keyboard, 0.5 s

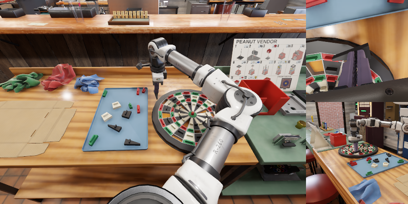R 18 439 545, -1 100 1, -7 -1 100, 4. Base. Camera 527, 0 69 72, 100 0 0

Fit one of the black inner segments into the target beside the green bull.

> d120 f15 s47 q28 x3
